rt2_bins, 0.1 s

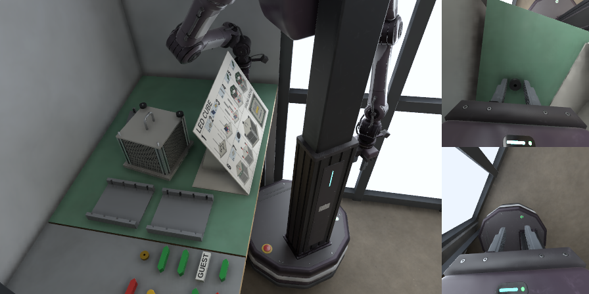R -40 -259 591, 0 0 -100, -100 0 0, 40. L 350 83 836, 0 -1 -100, -91 41 0, 35. Base. Camera -733 555 1724, 66 -21 -72, -38 -92 -8

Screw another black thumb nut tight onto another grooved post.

0 128 128 128 128 128 128 162 128 128 128 128 128 128 254 128 128 128
